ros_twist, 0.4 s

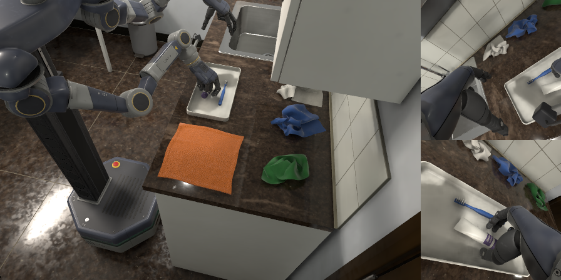R 467 236 939, 0 -1 -100, 98 -20 0, 42, tips 15 19 125, 23 75 126, 6 76 125, -10 40 66, -21 39 60. L 464 408 1114, 0 0 -100, -100 0 0, 96, tips 15 12 123, 23 -106 124, 6 -106 125, -10 -40 66, -21 -39 60. Base. Camera 658 -655 1761, -11 61 -79, 97 23 3

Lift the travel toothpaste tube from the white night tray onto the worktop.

right_twist: {linear: {x: 0.001, y: 0.000, z: -0.022}, angular: {x: 0.00, y: 0.00, z: 0.00}}
right_gripper: {position: 0.043}
right_thumb: {thumb_x: 0.000, thumb_y: 0.000, thumb_z: 0.000}
right_index: {index_x: 0.000, index_y: 0.003, index_z: 0.000}
right_middle: {middle_x: 0.000, middle_y: 0.004, middle_z: 0.000}
right_ring: {ring_x: 0.000, ring_y: 0.000, ring_z: 0.000}
right_little: {little_x: 0.000, little_y: 0.000, little_z: 0.000}
left_twist: {linear: {x: 0.000, y: 0.000, z: 0.000}, angular: {x: 0.00, y: 0.00, z: 0.00}}
left_gripper: {position: 0.096}
left_thumb: {thumb_x: 0.000, thumb_y: 0.000, thumb_z: 0.000}
left_index: {index_x: 0.000, index_y: 0.000, index_z: 0.000}
left_middle: {middle_x: 0.000, middle_y: 0.000, middle_z: 0.000}
left_ring: {ring_x: 0.000, ring_y: 0.000, ring_z: 0.000}
left_little: {little_x: 0.000, little_y: 0.000, little_z: 0.000}
cmd_vel: {linear: {x: 0.000, y: 0.000}, angular: {z: 0.000}}
